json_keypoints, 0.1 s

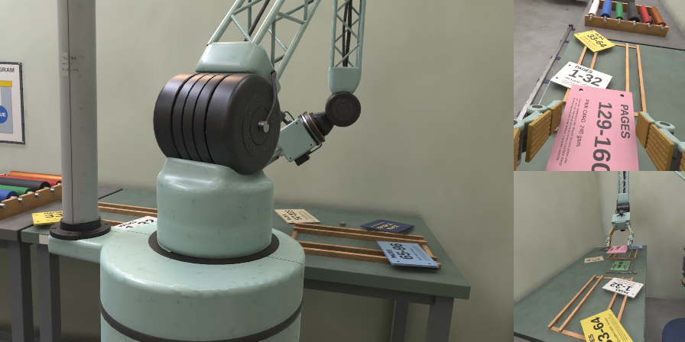R 478 164 151, -13 78 -61, 99 16 0, 104. Base. Camera -526 -260 369, 93 33 -17, 34 -94 5
{"arm": {"points": [493.6, 70.0, 223.9, 416.8, 154.0, 151.3, 538.7, 174.1, 150.8]}, "base": [0.0, 0.0, 0.000]}

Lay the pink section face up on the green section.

{"arm": {"points": [494.2, 63.5, 210.3, 422.2, 148.3, 137.8, 534.5, 166.9, 137.3]}, "base": [0.0, 0.1, 0.000]}
